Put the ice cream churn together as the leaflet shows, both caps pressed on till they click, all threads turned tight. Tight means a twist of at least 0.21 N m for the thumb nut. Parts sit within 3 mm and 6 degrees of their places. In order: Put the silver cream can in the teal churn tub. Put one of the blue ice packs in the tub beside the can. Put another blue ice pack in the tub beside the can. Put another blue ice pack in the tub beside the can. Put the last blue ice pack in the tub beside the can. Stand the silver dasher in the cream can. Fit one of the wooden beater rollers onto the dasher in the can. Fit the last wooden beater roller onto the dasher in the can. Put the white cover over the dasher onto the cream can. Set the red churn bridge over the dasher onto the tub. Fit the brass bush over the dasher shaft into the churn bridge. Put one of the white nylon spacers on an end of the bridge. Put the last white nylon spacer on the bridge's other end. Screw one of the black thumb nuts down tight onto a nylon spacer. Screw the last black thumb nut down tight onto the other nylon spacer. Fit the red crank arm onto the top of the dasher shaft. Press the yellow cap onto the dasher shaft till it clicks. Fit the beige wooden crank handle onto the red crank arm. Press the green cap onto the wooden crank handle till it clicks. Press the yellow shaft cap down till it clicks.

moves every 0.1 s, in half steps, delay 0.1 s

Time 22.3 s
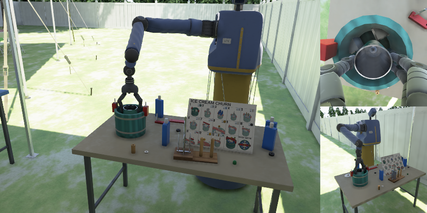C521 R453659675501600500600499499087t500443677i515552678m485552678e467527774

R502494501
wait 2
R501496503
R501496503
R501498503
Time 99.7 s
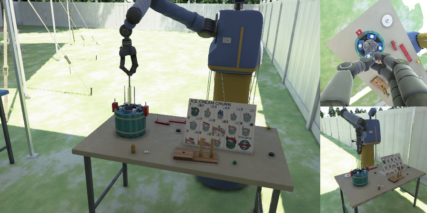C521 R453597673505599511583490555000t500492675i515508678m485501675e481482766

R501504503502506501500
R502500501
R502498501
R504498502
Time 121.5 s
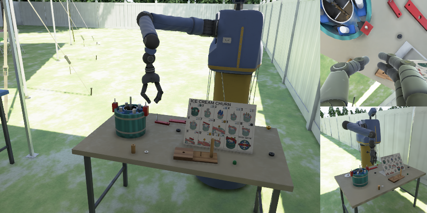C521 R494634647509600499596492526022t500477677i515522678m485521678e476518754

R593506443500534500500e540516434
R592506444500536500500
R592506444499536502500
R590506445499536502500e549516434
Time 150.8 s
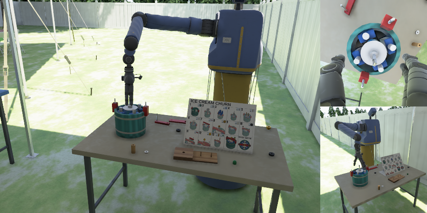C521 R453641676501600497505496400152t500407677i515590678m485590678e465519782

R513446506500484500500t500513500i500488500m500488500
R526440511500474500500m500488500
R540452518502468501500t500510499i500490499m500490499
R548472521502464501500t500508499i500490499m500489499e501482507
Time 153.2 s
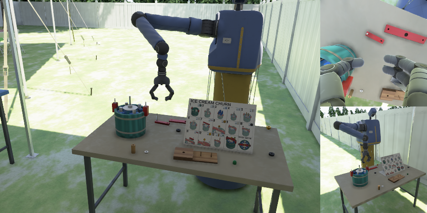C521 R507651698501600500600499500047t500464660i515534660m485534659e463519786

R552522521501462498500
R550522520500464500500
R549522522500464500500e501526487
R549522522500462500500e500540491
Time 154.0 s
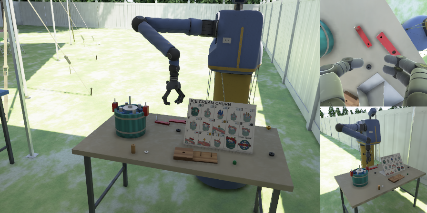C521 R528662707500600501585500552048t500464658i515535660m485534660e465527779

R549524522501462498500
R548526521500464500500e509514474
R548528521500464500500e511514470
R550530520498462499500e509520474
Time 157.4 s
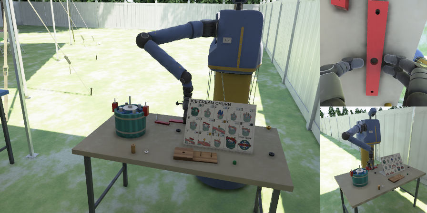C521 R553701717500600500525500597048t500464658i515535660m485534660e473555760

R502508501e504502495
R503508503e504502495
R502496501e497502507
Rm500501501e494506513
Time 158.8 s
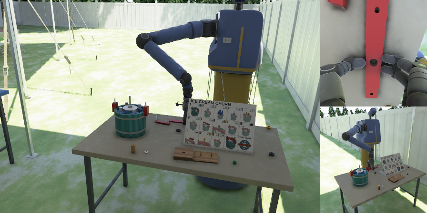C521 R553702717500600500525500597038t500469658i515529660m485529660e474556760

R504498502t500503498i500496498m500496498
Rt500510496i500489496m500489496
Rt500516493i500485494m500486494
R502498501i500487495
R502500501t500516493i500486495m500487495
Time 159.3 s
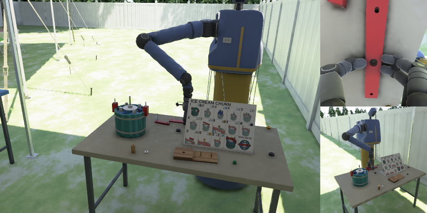C521 R554702717500600500525500597034t500471658i515527659m485528659e474556760

hold
hold
R502500501502500501500
hold
hold
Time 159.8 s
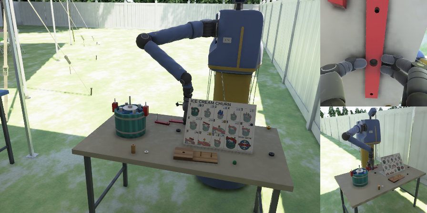C521 R554702717500600500525500597033t500471658i515527659m485527659e474556760

R502490501
R502478501
R502460501
R498444499
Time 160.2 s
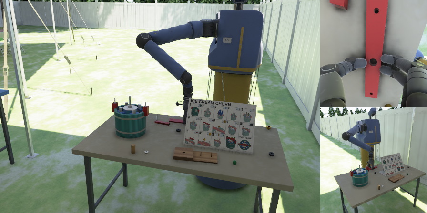C521 R553701717500600500525500597032t500471659i515526659m485526659e473555760

R492420494
R482402490e482438527
R470396484e482428531
R460400478e479432539
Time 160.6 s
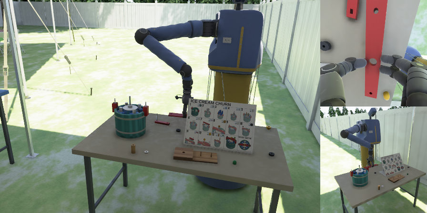C521 R551686716500600500525500597032t500471659i515526659m485526659e471546764

R447406472e480440546
R437414470e480448550
R430422465e483454549
R427432462e489464541
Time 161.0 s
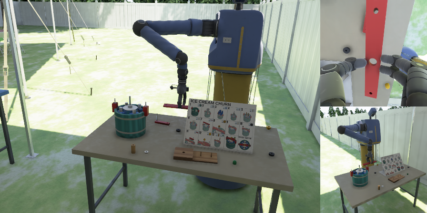C521 R540666711500600500525500597032t500471659i515526659m485526659e466532773

R421438461499502502500t500517490i500489495m500489496e491470540
R420436458499502502500e490470537
R416444459e494476528
R414450458e494482524
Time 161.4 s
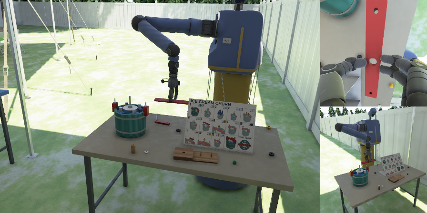C521 R523653702500600500526500597032t500471659i515526659m485526659e464525782

R412454457e497484516
R412454457499502502500e500480509
R415454456
R413452455
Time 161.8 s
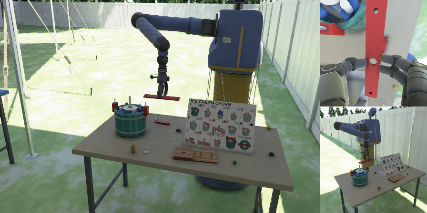C521 R504644693500600500526500597032t500471659i515526659m485526659e463520786

R412452457
R414454458
R414454458499502502500e508480482
R412456457
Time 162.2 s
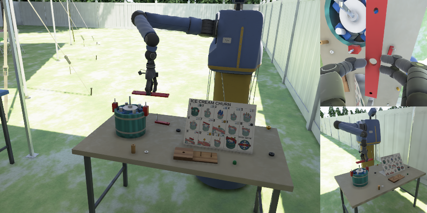C521 R485635684500600500526500596032t500471659i515526659m485526659e464517785

R410456456
R410460456
R409464453499502502500
R408474455
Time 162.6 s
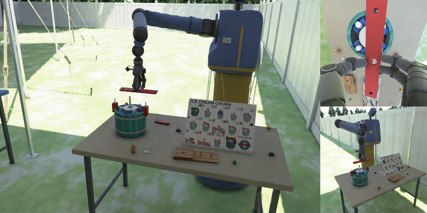C521 R465626674501600500527500596032t500471659i515526659m485526659e466513780

R412492457
R419512460e525510434
R450530474e518518449
R481536489
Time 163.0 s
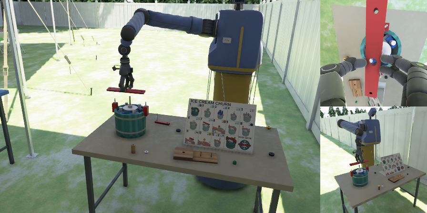C521 R446625665501600500528500596032t500471659i515526659m485526659e470513769

R497528501t500517489i500489496m500490497
hold
hold
R506496501
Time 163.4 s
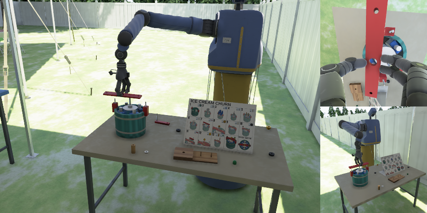C521 R442631663500600500528500596032t500471659i515526660m485526659e471516766

hold
hold
hold
hold
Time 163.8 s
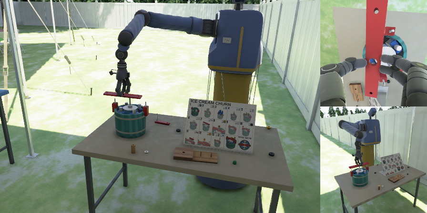C521 R443631663500600500528500596032t500471659i515526660m485526660e471516766

R513496515495500502500
R525498527490500502500
R530498537488500503500
R531496533488500503500
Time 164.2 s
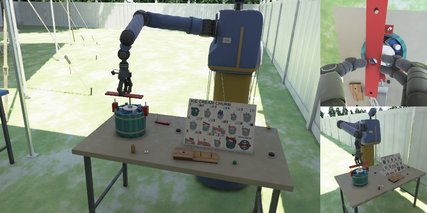C521 R446632666498600495528505596032t500471659i515526660m485526660e468516773

R528498530488500503500
R527500527488500501500
R525502527488500501500
R523504523490500502500
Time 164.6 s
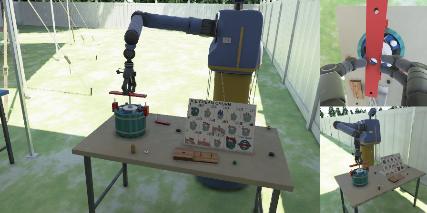C521 R451633672496599487528514595032t500471659i515526660m485526660e463518787

R515508515
R508514506498500499500
R504520502
R502522501
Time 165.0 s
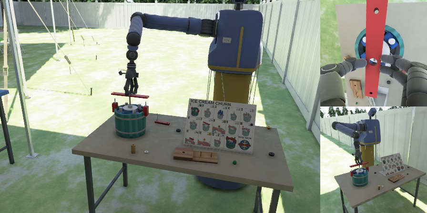C521 R453636675495598483528517595032t500471659i515526660m485526660e461520794

R502518501
R503514503
R503506503
hold
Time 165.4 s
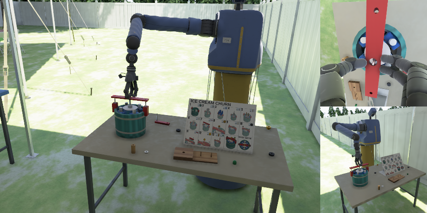C521 R453641675496599483528517595032t500471659i515526660m485526660e461522793

hold
hold
R504500502
R504504502
R504508502
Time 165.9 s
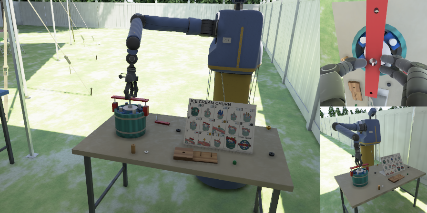C521 R453641675496598483528517595032t500471659i515526660m485526660e461523793

R502506501e502500490
R502506501
R502506501
R504508502
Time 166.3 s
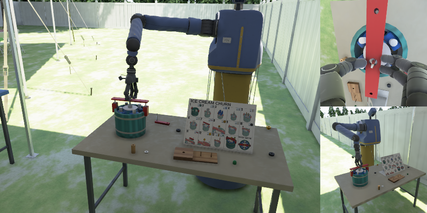C521 R453644675496598483528517595032t500472659i515526660m485526660e461523792

R504508502
R502506501
R502506501
R504506502
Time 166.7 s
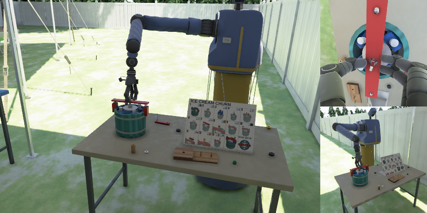C521 R453646675496598483528517595032t500472659i515526660m485526660e461524792

R504508502
R502508501
R502506501
R502504501
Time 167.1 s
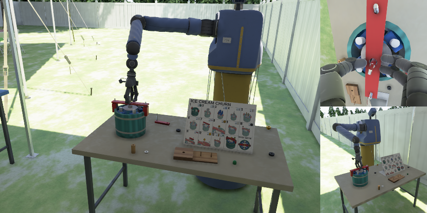C521 R453649675496599483528517595032t500472659i515526660m485526660e461525791

R502506501
R504504502t500517488i500489496
hold
hold
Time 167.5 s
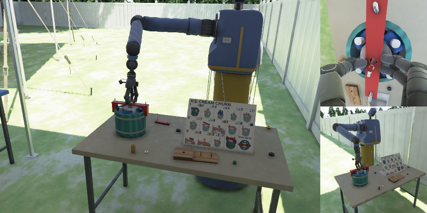C521 R453650675495598483528517595032t500471659i515526660m485526660e461526791

R502496501
hold
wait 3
R504494502
hold
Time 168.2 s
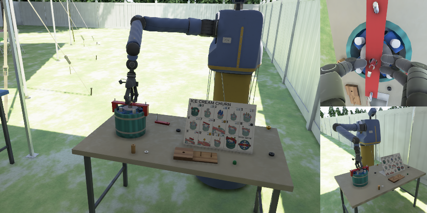C521 R453650675496599483528517595032t500472658i515526660m485527660e461526791

hold
hold
R502496501t500512494i500492498m500493498
Rt500503499i500498500m500498500
Rt500499500i500501500m500501500
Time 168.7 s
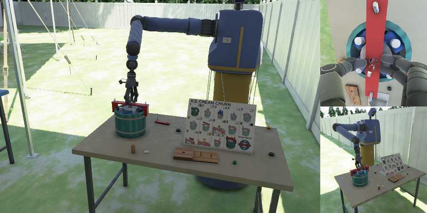C521 R453650675495598483528517595032t500472658i515526660m485527660e461526791

Rt500498499i500503500m500503500
Rt500496499i500504500m500504500
Rt500494500i500505500m500505500
Rt500496500
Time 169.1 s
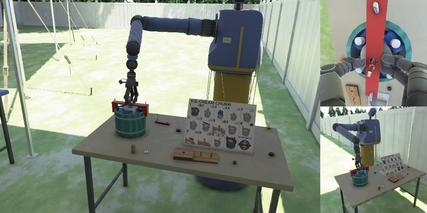C521 R453650674495598483528517595039t500468658i515530660m485530660e461526791

Rm500502500
hold
hold
R504472502t500501501
R506446501t500502501i500496500m500497500
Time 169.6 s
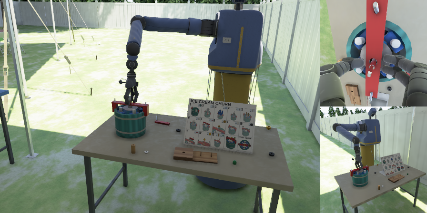C521 R453650675495598483528517595045t500465658i515533660m485533660e461526791

R517418501t500503500
R531404505502500501500t500503499i500499499m500499499
R552404505t500507498i500497499m500496499e504462500
R574416506503500499500t500502500i500498500m500498500
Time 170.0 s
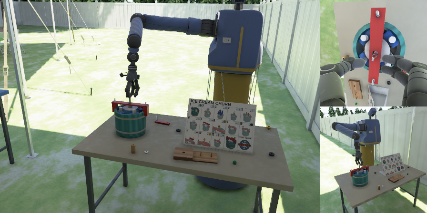C521 R456636675495598483528518594039t500468658i515530660m485530660e461521794

R591438507505500498500t500504499i500495499m500496499
R603458508t500498501i500501501m500501501
R612476508e508484477
R614488509503500499500
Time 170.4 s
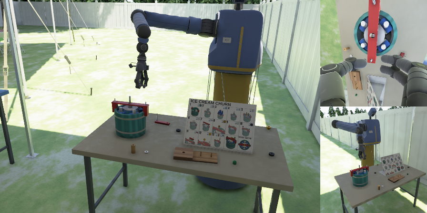C521 R473622676496599485528516595033t500472658i515527659m485527659e462515794

R614498509505498498500i500501500m500501500
R614508509
R614514509
R612516510503500499500e514498454
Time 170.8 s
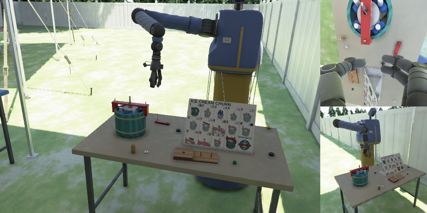C521 R497622678496599487527514595037t500470658i515529660m485529660e464513788

R612514510503500497500
R613514511
R611516512503500499500
R612516510503500499500e524502436
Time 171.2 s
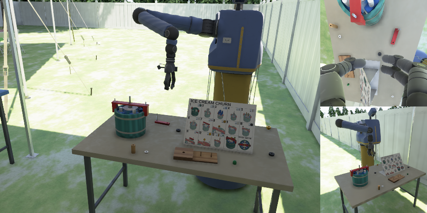C521 R520626680496599488528512595037t500470658i515529660m485529660e467512777

R612514508e526498435
R612514510503500497500e530502432
R611516512e532508431
R610516509503500499500e537510427
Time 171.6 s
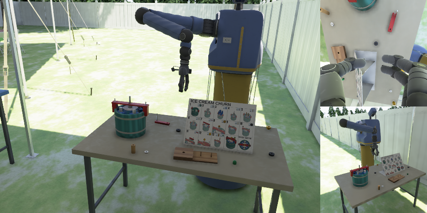C521 R543630681497599490528510595037t500470658i515529660m485529660e474512762

R610516509503500499500e543512423
R612514510e547510422
R613516511503500497500e560488419
R613514511e572472416
